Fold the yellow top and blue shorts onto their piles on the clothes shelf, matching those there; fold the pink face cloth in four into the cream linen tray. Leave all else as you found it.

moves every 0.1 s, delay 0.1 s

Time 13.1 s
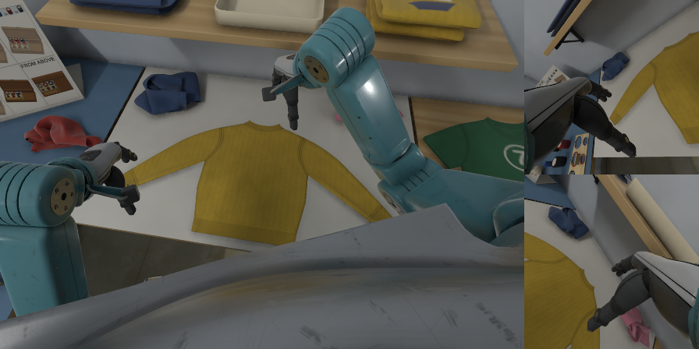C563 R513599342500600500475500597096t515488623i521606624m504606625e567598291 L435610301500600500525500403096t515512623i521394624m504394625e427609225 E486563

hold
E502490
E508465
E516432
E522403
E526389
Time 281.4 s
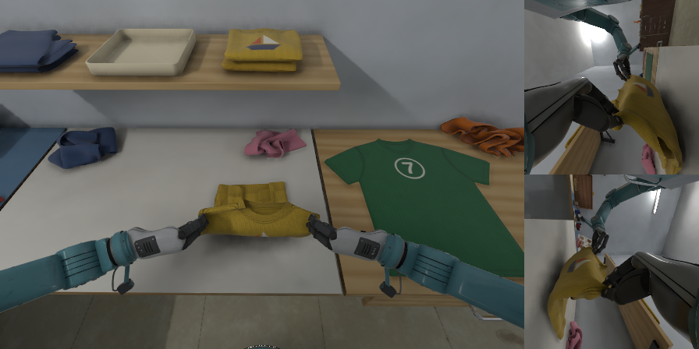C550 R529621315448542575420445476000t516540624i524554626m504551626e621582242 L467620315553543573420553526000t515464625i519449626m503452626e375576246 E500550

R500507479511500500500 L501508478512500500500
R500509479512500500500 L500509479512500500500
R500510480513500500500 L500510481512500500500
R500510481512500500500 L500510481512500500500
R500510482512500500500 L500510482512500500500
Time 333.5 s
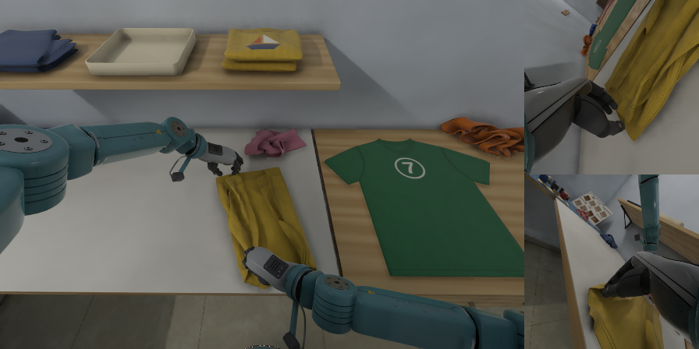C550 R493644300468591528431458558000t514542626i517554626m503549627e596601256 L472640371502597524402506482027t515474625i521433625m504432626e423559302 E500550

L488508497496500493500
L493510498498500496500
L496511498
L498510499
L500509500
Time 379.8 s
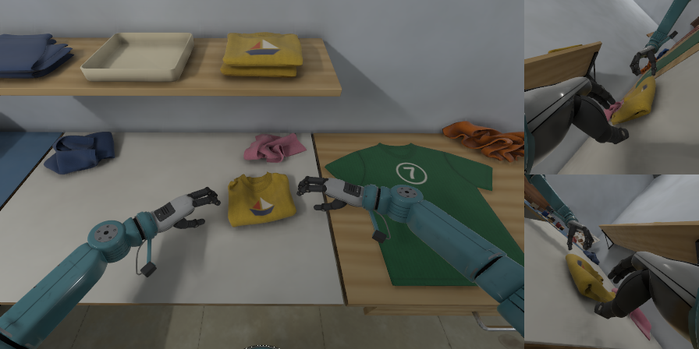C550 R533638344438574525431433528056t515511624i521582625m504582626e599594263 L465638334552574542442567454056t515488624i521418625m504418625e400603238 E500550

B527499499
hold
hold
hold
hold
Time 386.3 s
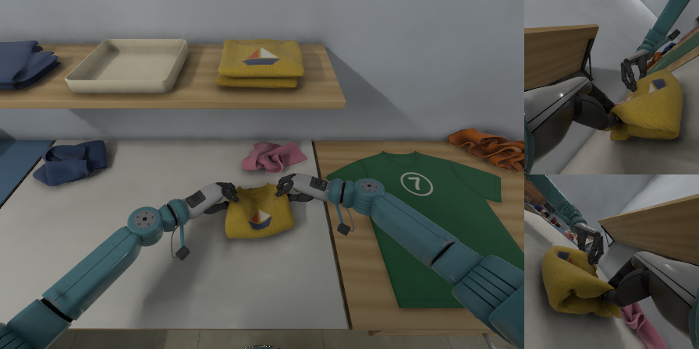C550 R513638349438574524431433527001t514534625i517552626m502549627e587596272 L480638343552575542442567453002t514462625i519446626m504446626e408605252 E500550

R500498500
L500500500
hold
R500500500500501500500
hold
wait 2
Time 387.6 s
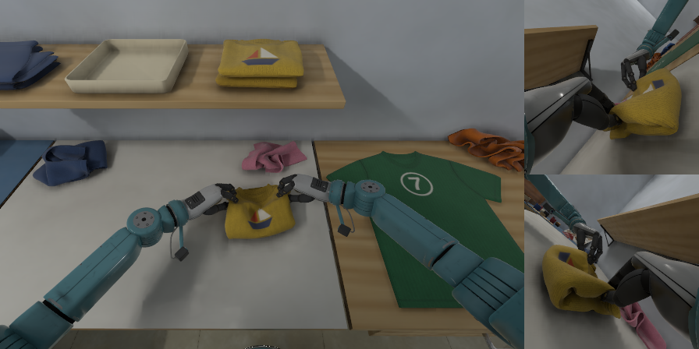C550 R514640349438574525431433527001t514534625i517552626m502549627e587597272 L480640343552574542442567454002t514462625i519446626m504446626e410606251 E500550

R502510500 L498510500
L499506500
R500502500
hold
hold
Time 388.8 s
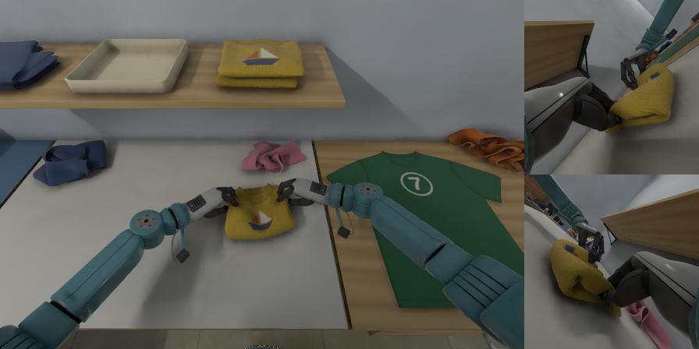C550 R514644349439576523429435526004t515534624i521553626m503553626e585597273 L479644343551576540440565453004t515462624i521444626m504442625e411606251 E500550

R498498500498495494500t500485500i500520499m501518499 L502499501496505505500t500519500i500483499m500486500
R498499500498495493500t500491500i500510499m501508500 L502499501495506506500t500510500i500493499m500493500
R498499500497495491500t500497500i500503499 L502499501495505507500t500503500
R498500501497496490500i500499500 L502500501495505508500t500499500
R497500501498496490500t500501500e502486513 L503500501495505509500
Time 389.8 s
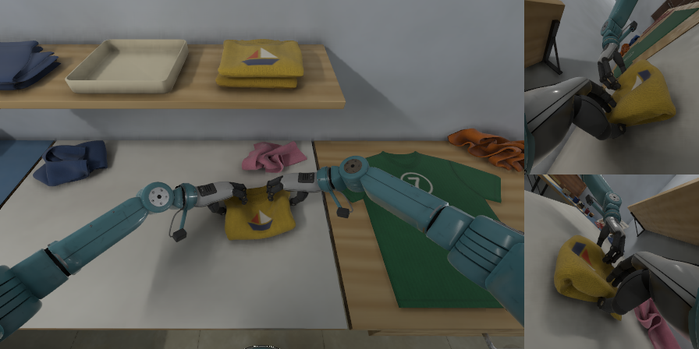C550 R513645348463593508409462518036t515521624i521572625m504573625e585587284 L481645343534592519418539457036t515479624i521427625m504428625e404595268 E500550

R498502501498497490500 L502502501495504509500t500492499i500504500m500502500
R498502500498497490500 L502502501495503509500m500503500
R498502500498497490500 L501502501496503509500i500503500
R499502500498498491500 L501502501496503509500t500499500m500502500
R499502500499498492500 L502502500496503507500t500501501
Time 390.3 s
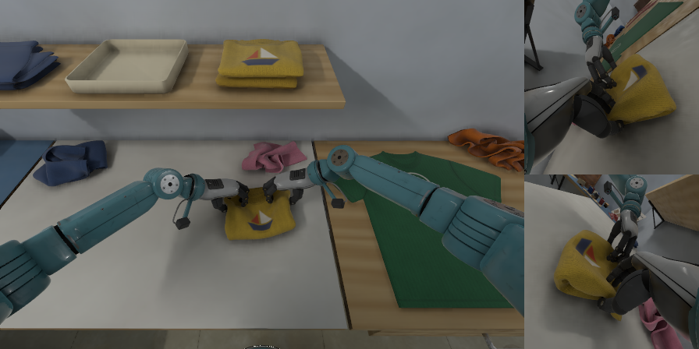C550 R513646348478597504404478514036t515521624i521572625m504573625e582581290 L481646344520597510412523459026t515471623i521431625m504430625e407590276 E500550

R499502500499498493500 L502502500497503506500
R499502500499499494500 L500502500498502505500m500501500
R499501501500499496500 L500501501499501504500t500501500
R499501500500499498500
R500501500
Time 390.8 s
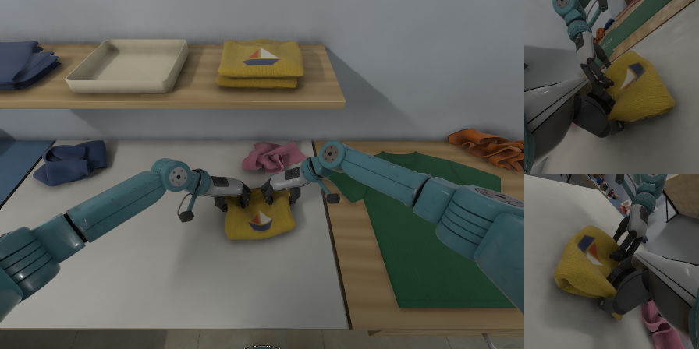C550 R513647349490599502401490511036t515521624i521572625m504573625e580578293 L481647344510599505408511462027t515473624i521431625m504432625e409588280 E500550

R500500500
hold
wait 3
R500502500 L500502500
R500504500
R499505500 L500503500
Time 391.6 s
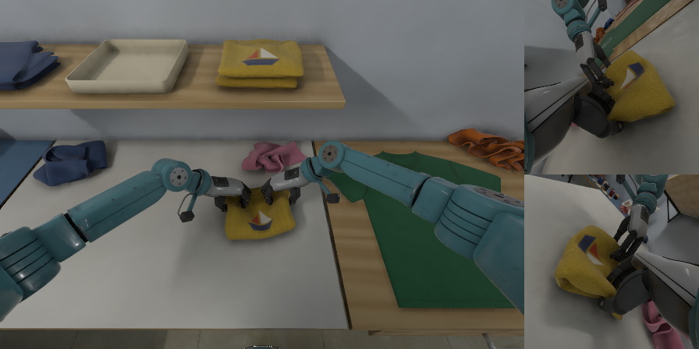C550 R513647349490599501401490511036t515521624i521572625m504573625e579578293 L481647344510599505408511462027t515473624i521431625m504432625e410588280 E500550

R499505500 L500503500
R500506500 L500503500
R500506500 Lt500501500
Ri500502501 L500504500
hold
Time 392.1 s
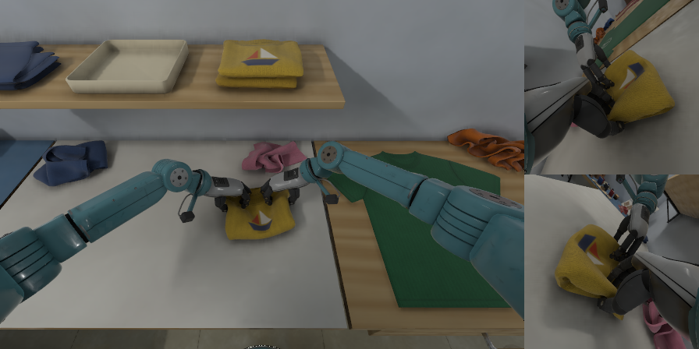C550 R512648349489599502401489511035t515521624i521571625m504572625e578579293 L481647344510599505408511462027t515473624i521432625m504432625e410588281 E500550

Rt500500501 Li500499500
L499504500
R501505500i500503501
L500504500
hold
R501505499 L500505500
Rm500501501
Ri500503500 L499504500
hold
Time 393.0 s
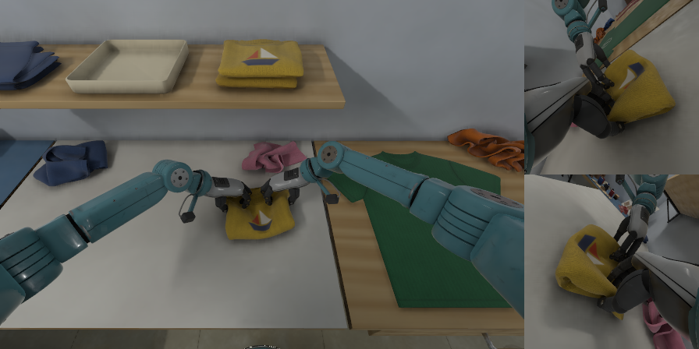C550 R512648349489599502401489511035t515522625i521572626m504572625e578579293 L482647344511599505408512462027t515474624i521431625m504433624e410589281 E500550

Rt499499500
hold
R500505500t500504499i500497500m500497500 L499504500499500501500t500498500i500501501m500500501
R499505500499500498500t500506500i500495500m500495500 L500505500498500502500t501491498i500505499m500502500
R498505500499500497500i500495500m500495500 L502505501498500504500t502484496i500510498m500505499
R499506500499500496500t500504500i500495500m500495500 L502505501498500504500t502482495i499512497m500506499
R499506500499500495500t500505500i500495500m500495500 L501504500498500504500
Rt500505500i500495500m500495500 L500505500t501491497i499509498m500504500
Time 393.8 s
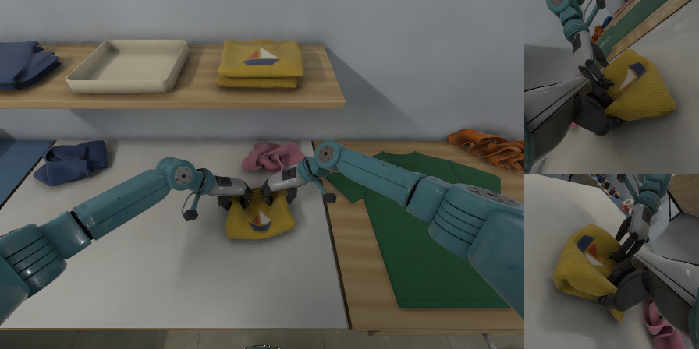C550 R511648349492600501401492511025t515527625i521567625m504567625e577578294 L482647345508600504408508462010t516462621i521437624m504437623e412588282 E500550

R500506500i500495500m500495500 L501505501t501491497i500509498m501504500
Rt500505500i500495500m500495500 Lm501504500
R501507500t500505500i500494500m500495500 L501505500t501490496i500509497m500504499
R501507500t500505500i500494500m500495500 L501505500t501489496i499510497m500505499
R501507500t500506499i500499499m500495500 L501505500
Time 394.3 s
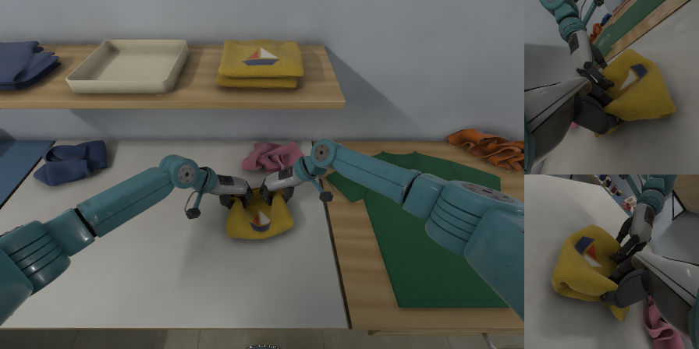C550 R510647349494600501401494511013t515534625i521561626m504561625e575578295 L483647345506600503408507462006t516460621i521440624m504440623e413588283 E500550

R501507500t500506499m500495500 L502505501
Rt500506500i500501500m500495500 Lt501488496
Rt500505500i500502501m500501500 Lt501487496m500504499
Rt500507500m500501500 L500504500i500509497
Rt501508499i500502500 Li500510497m500504499
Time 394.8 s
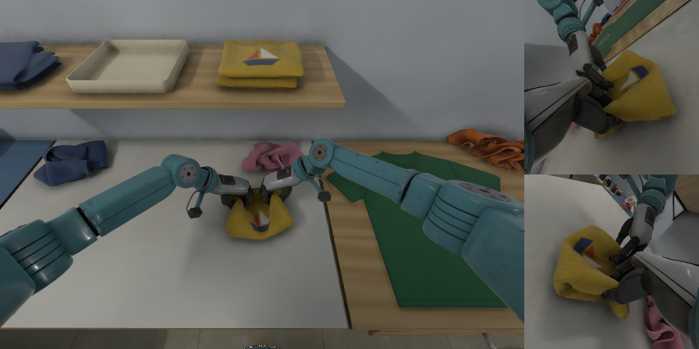C550 R509647350494600501401494511005t515538625i521560625m504557625e575578295 L484647345506600503408506462005t516461622i520441624m504441623e413588283 E500550

Rt501508499
R501506500t501508497i500496499m500498499 Lt501486495m500505499
Rt502516493i500489497m500493498
Rt503524490i499484495m501491497 Li500511496
Rt503524490
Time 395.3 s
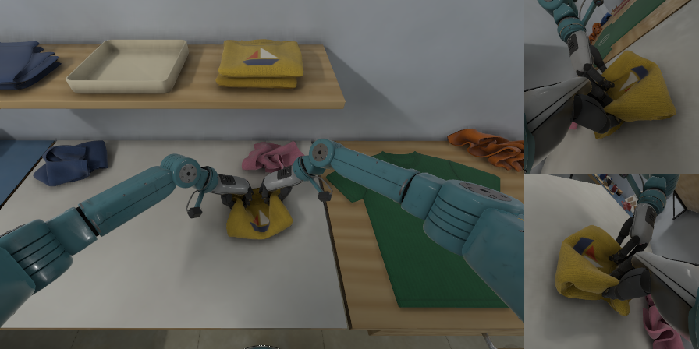C550 R509647349494600501401494511002t514542625i521560625m504558625e575578295 L484647345506600503408506462004t516460622i521441624m504442624e413587283 E500550

R502506499 Lm501505498
Rm500492497 Lt501485494
hold
R502505499500501500500 L500504500
R503502500500501501500 L500501499500500499500
R504499500499501503500 L499497499500500497500
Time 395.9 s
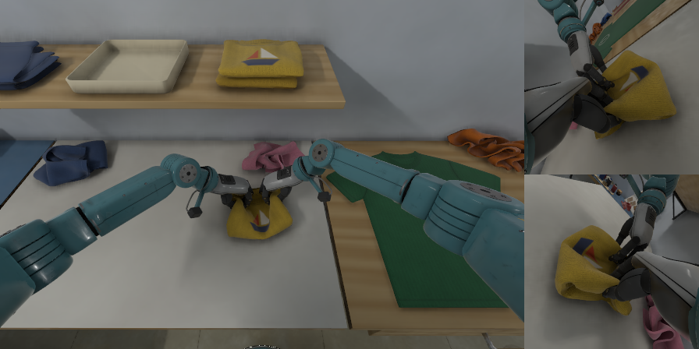C550 R509647349494600501401494512001t514542625i521558625m504557625e575578295 L484647345506600503408506462004t516460622i521441624m504442624e413587283 E500550

R503495499500501505500 L498494499501499495500
R503491499500501506500 L498491499502499494500
R503489499500502507500 L498489498503499494500
R502490499501502507500 L499489498503499493500
R502491499501502507500 L498490499502499493500
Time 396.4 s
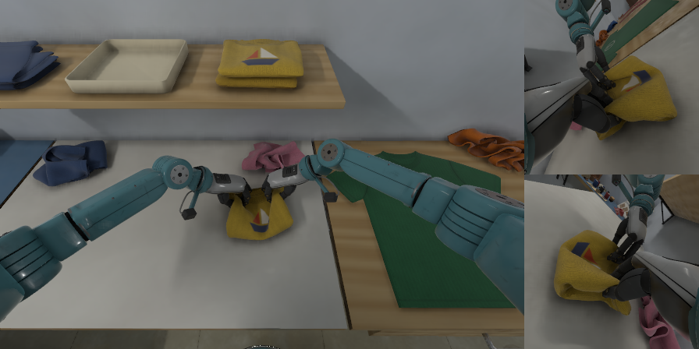C550 R510644349487599501402486513001t514542625i521558625m504558625e580579292 L483644344513599505409514461004t516460622i521441625m504442624e409588280 E500550

R502491500501502507500 L498492499502499494500
R503492499501502507500 L498491499503499494500
R502493499501502507500 L498493498503499493500
R502493499501502507500 L498493499503498494500
R501495499501501505500 L498495499502498495500
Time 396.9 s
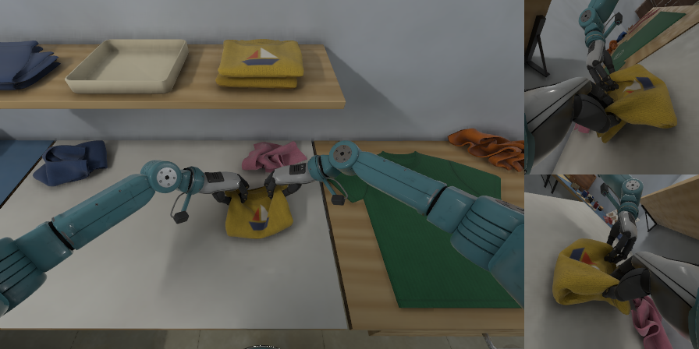C550 R511639348473596504405473517001t514542625i521558625m504558626e586581289 L483638344525596511412527461004t516460622i521441625m504442624e405589276 E500550

R501496500501501504500 L499497499502499496500m500506498
L499498500
hold
L500500500i499512496
hold
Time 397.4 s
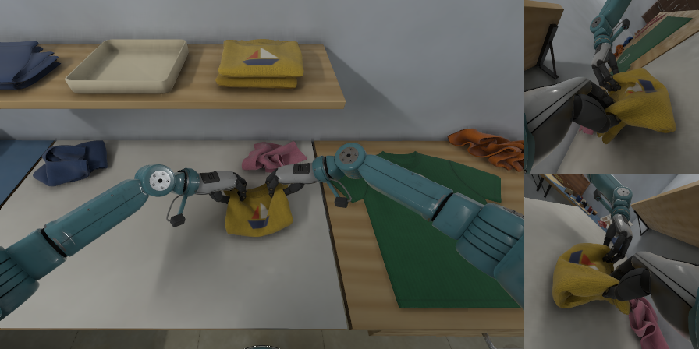C550 R511637348467594506407467518001t514542625i521558625m504558626e587582287 L483637344530594514415533460004t516460622i521441625m504442625e403590274 E500550

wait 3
R501499500 L500500500500500499500
R501497498500501501500 L500498499
R501494496501502503500 L500495497501500498500
R502492494501503504500 L499491496502500497500
R502489493501504505500 L499489495502500495500
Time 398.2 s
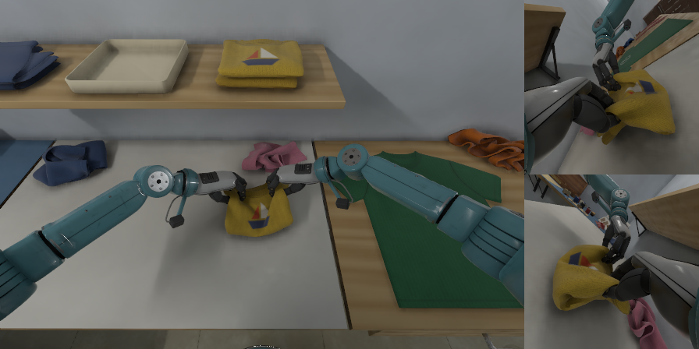C550 R511636347465593507409464519001t514542625i521558625m504558626e589583286 L483635343532593515415535460004t516460622i521441625m504442625e403590273 E500550

R502486491501505506500 L500487494503499494500
R503483490502505507500 L500485493503499494500
R503482489502505507500e520498487 L500482492503499494500
R503481489502505507500e519497488 L500482492503500493500
R502481489502505507500e518497488 L499482493503500494500
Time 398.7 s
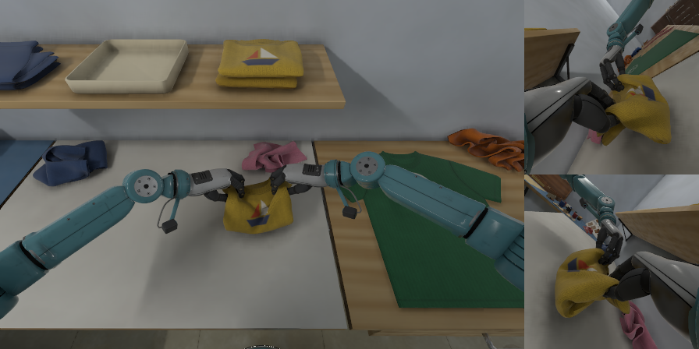C550 R512627343456589514415454526001t514542625i521558625m504558626e598583280 L483627340542589520420546461004t516460622i521441625m504442625e398591268 E500550

R502480490502506506500 L500481493503499494500
R502480490502506505500 L500479493503498495500
R502479490502505505500 L501480493502499495500
R502479490502505505500 L500479493502499495500
R502479491501505505500 L500479493502499495500
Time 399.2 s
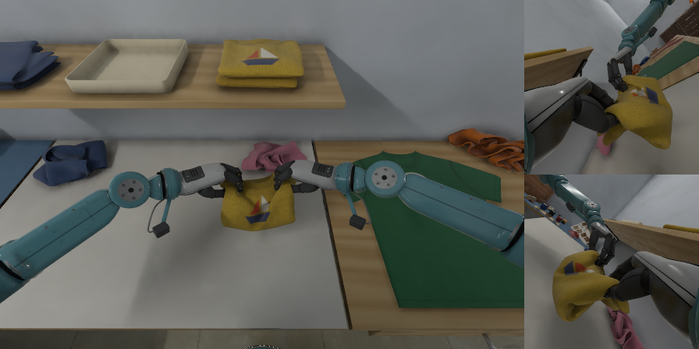C550 R513617338450584521422445532001t514542625i521558625m504558626e608580274 L483618337549584525425555462004t516460622i521441625m504442625e394590264 E500550

R502480492501505505500 L500480494502499496500
R502482493502505504500 L501482495502499497500
R501487494501504503500 L501486496502499497500
R501490496501502502500 L500490497
R500495498
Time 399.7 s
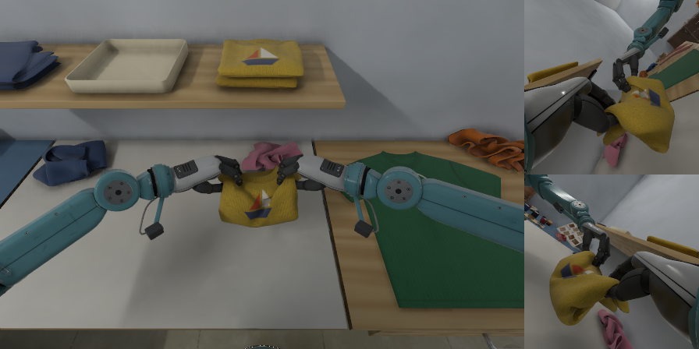C550 R514607334446579528430439537001t513542625i521558625m504558626e614573271 L484607334554579529430561463003t516459622i521441625m504442625e391588261 E500550

L500498500500500499500
hold
hold
hold
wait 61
R500498499 L500499500
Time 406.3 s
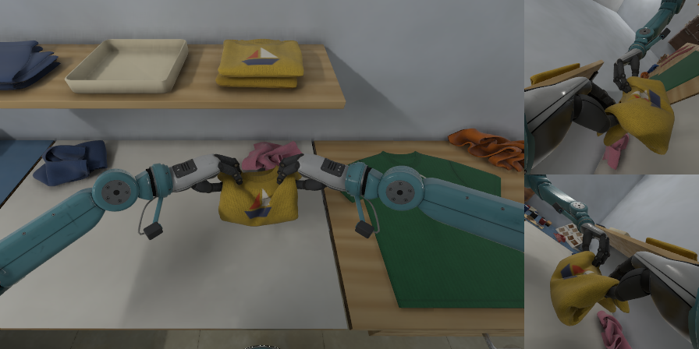C550 R514606334445579529430438537001t513542625i521558625m504558626e615573271 L484606333555578529431562463003t516459622i521441625m504442625e390588261 E500550

R500494499e499501495 L500494500e500494500
R500488500e497499492 L500488500e501489498
R500483499e495494491 L499482499e503484497
R500478499e496488492 L499478499e504482496
R500473500e496485493 L500473500e503480497
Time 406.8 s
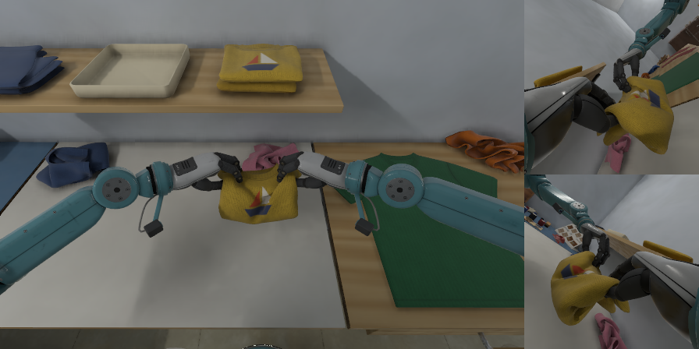C550 R514606335445579529430438537001t513542625i521558625m504558626e614576270 L484606335555578529431562463003t516459622i521441625m504442625e391588262 E500550

R500472500e497484494 L500473500e503479498
R500476500e497484495 L500475500e503480498
R500478500e497484495 L500478500e503480498
R501479500e497484495 L500479500e503480498
R501480500e497484495 L500480500e503480497
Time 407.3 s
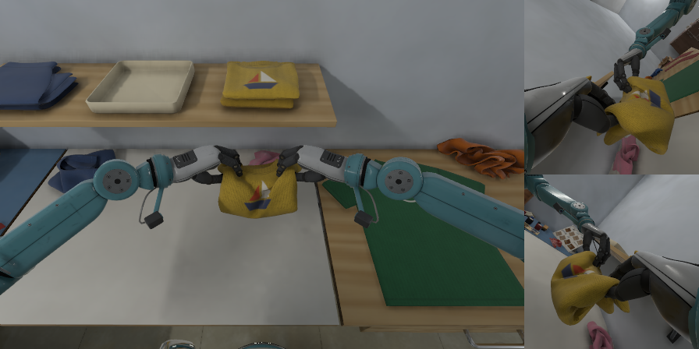C550 R513604338445579529430438537001t513542625i521558625m504558626e612579270 L484604338555578529431562463003t516459622i521441625m504442625e393589264 E500550

R500480500e496484495 L500480500e503481497
R500479500e496484496 L500479500e503480498
R500478500e497483496 L500478500e503480498
R500479500e497483496 L499479500e503480498
R500478500e496484496 L499479500e503480498
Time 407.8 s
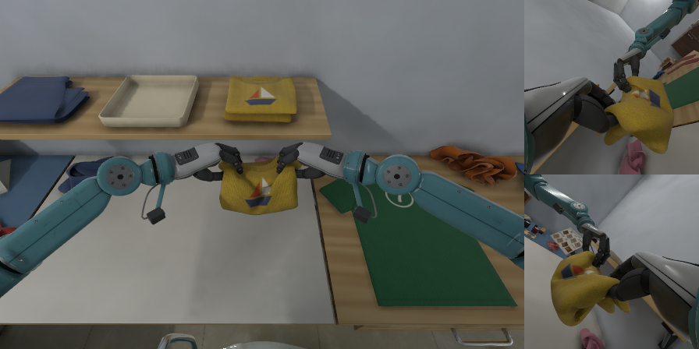C550 R514605340445579528430438537001t513542625i520558625m504558626e610582270 L484605340555578529431562463003t516459622i521441625m504442625e394590265 E500550

R500478500e496484496 L500479500e503481498
R500480500e496484496 L500479500e503481498
R501480501e496484496 L500479500e503481498
R501480500e495485495 L500480500e503481498
R500483500e494487494 L500483500e504483497
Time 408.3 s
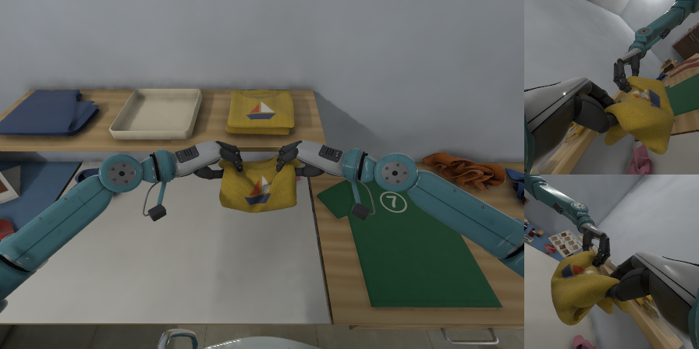C550 R513605342445579529430438537001t513542625i521558625m504558626e607584270 L484605341555578529431562463003t516459622i521441625m504442625e396590265 E500550

R500489500e494491495 L499489500e505488496
Re495498496 Le504495497
L500499500
hold
hold
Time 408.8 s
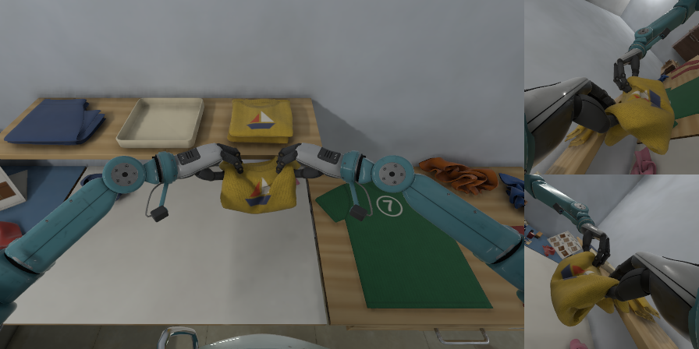C550 R513607342445579528430438537001t513542625i521558625m504558626e605589269 L484608342555578529431562463003t516459622i521441625m504442625e398594265 E500550

hold
hold
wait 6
R501495500 L500495500
R501490500 L501490500
R501486500 L501486500
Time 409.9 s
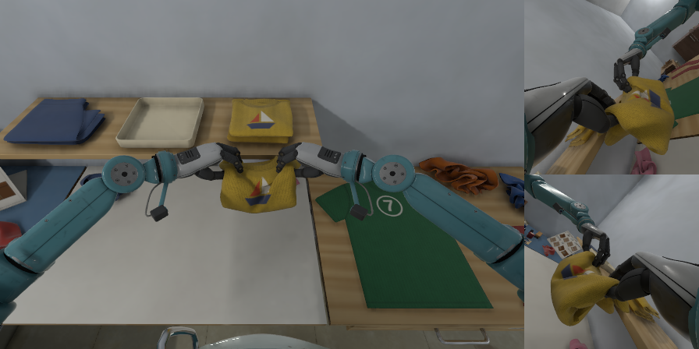C550 R514606342445579529430438537001t513542625i521558625m504558626e605588269 L484607342555578529431562463003t516459622i521441625m504442625e397593265 E500550

R501483501 L501483500
R501479501 L501479501500500501500
R501476501 L501476501
R501474502 L501473502
R501472502 L501472502
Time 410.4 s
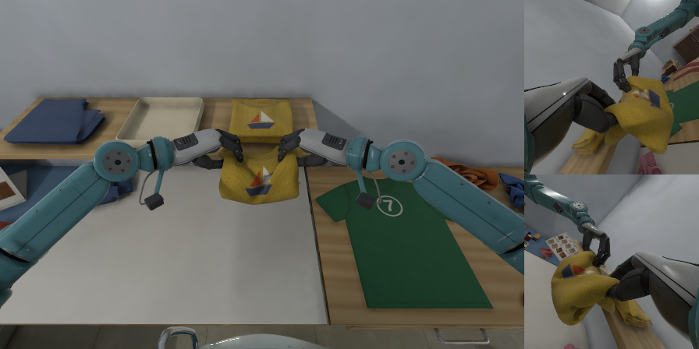C550 R514597343445579529430438537001t513542625i521558625m504558626e607585271 L484597343554579529430561463003t516459622i521441625m504442625e396590268 E500550

R501471503500501500500 L501471504
R500471505 L501471505500499500500
R500470510500501501500 L500470510
R500470515500501501500 L500470515500499499500
R500472520500502501500 L500472519501498499500
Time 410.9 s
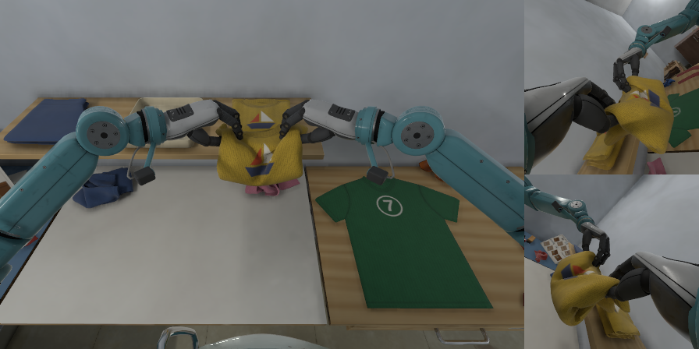C550 R514582346445578529431438537001t513542625i520558625m504558626e607579276 L485582345554579530431561462003t516459622i521441625m504442625e396585275 E500550

R500476522 L500476522501498499500
R500482524501502501500 L499482524500498499500
R500489525501502501500 L500488525500498499500
R500494527501502501500 L500494526501498499500
R500496529501503501500 L500497529501498499500
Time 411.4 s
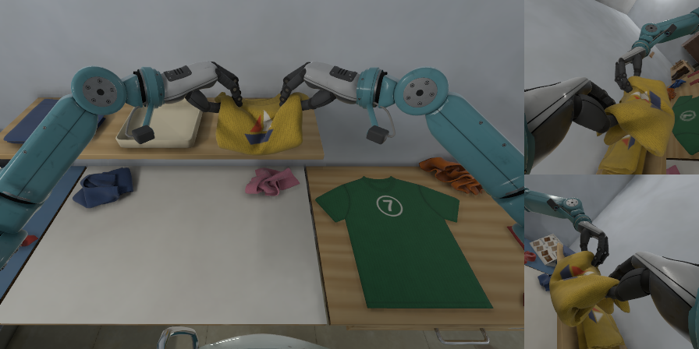C550 R514571357445578531433437539001t513542625i520558625m504558626e602575285 L485571357554578531433563460003t516459622i521441625m504442625e401579284 E500550

R501497531 L499498531501497499500
R501498532500503500500 L499498532501497500500
R500500531500503500500 L500499531501497500500
R500501530501503501500 L500500530
R500503527 L500503527500497500500
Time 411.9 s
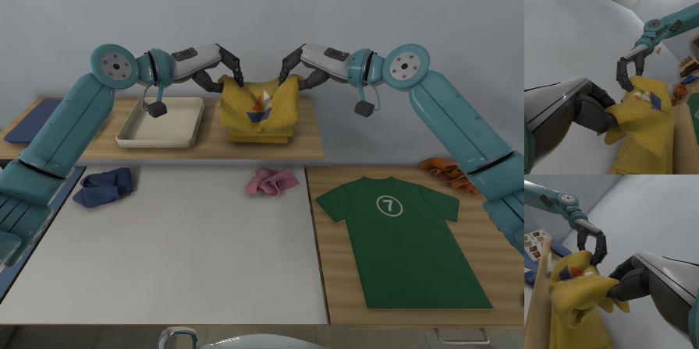C550 R514570372446577534435436541001t513542625i520558625m504559626e593572292 L485570372554577534435564459003t516459622i521441625m504442625e409576292 E500550

R500506523500502500500 L499505524
R500507519500503499500 L499507519501497500500
R500507516 L499507516
R501507512 L500507512
R501505509500501500500 L500505509500499500500
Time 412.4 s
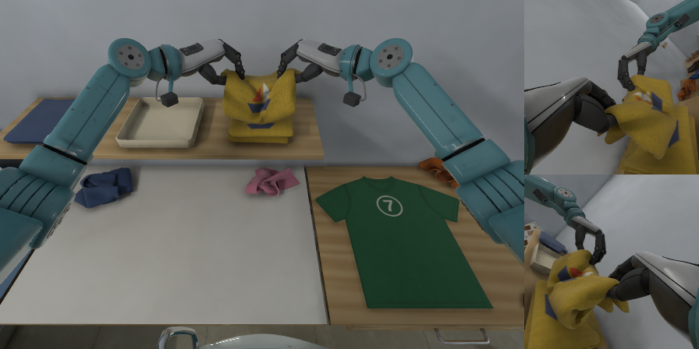C550 R514572384447577536437436543001t513542625i520558625m504559626e585571297 L485572384553577536437564457003t515459622i521441625m504441625e417573296 E500550

R500503506 L500503505
R500500502 Lm500507497
hold
hold
hold
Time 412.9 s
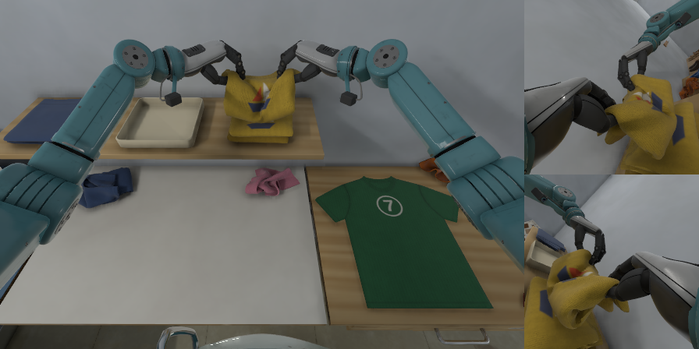C550 R514574388447577536437436544001t513542625i520558625m504559626e583570298 L485574388552577537437564456003t515459622i521441625m504442625e419573297 E500550

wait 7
R500500500
hold
hold
hold
hold
hold
hold
R500502500 L499502500
R501505499 L499505500
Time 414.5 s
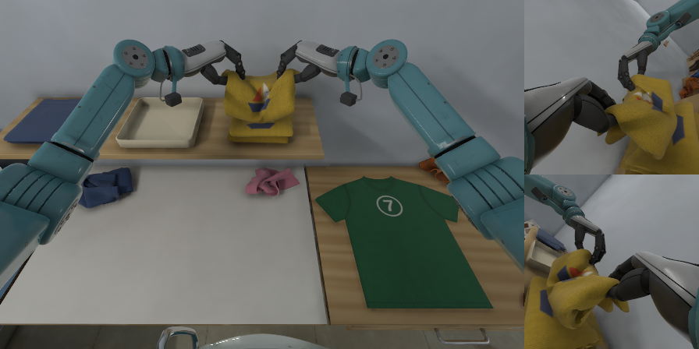C550 R514574388447577536437436544001t513542625i520558625m504559626e583570298 L485574387552577537437564456003t515459622i521441625m504442625e419573297 E500550

R501508499501501500500 L499509499
R501510499 L499511499
R501512500 L498512500500499499500
R501512503 L498512503
R501512507500501500500 L498512507500499500500
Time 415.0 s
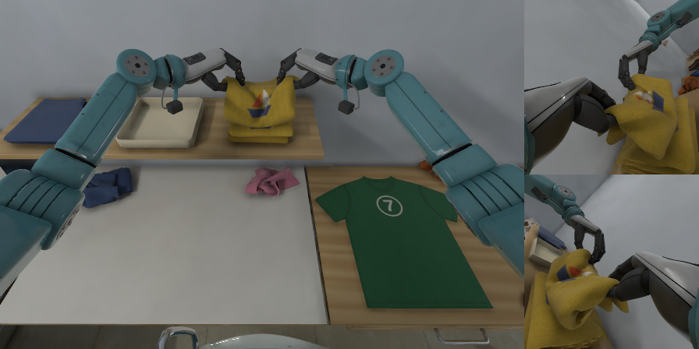C550 R514579387447576537437436544001t513542625i520558625m504559626e582573297 L484579387552577537437564456003t515459622i521441625m504442625e419575296 E500550

R501511511 L498511511500499500500
R502510512500502500500 L498510512500498500500
R502510512 L498510512
R502511511 L499510511
R502511511500501500500 L498511511500499500500
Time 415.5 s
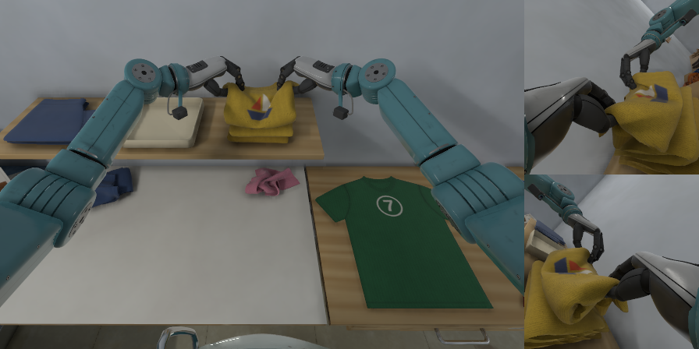C550 R515585392448576538438435545001t513542625i520558625m504559626e577573298 L484585392552576538439565455003t515459622i521441625m504441625e424575298 E500550

R502511511500502500500 L498511511500498500500
R502511510 L498511510
R502510509500502500500 L498510508500498501500
R502509507500502500500 L497510507
R502508505 L498508505500498500500
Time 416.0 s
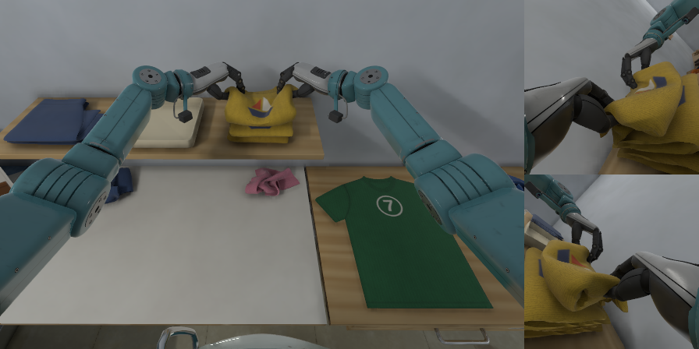C550 R515590397448576539439435546001t513542625i521558625m504559626e571571301 L483590397552576539439565454003t515459622i521441625m504442625e429572300 E500550

R502506503 L498506503
R502504502500501499500 L498504502
hold
hold
hold
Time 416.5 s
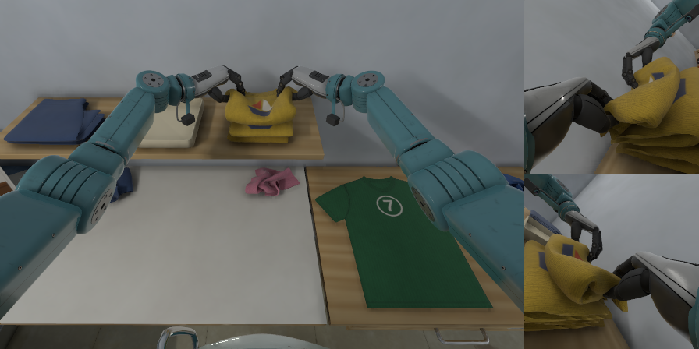C550 R515593399449576540440435547001t513542625i521558625m504559626e569570301 L483593399551576540440565452003t515459622i521441625m504441625e431572301 E500550

hold
R501499500 L498501500
R501499499 L499501499500500501500
R501500498 L499501498
R501500498 L499501498
L499501499500499501500
